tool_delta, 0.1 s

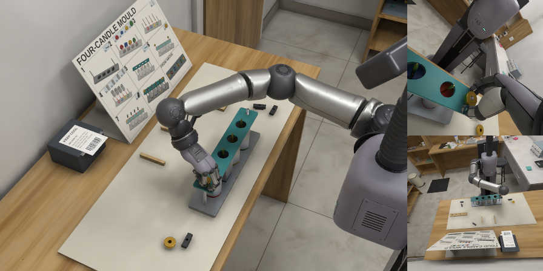R 5 941 749, 1 100 -1, 73 -1 -69, 33, tips 12 16 105, 20 62 105, 5 62 106, -8 34 56. Base. Camera 1063, 0 72 69, 100 0 0

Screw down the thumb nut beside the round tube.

R499500501501500501492t500506500i500495500m500494500r500500500 B500500500
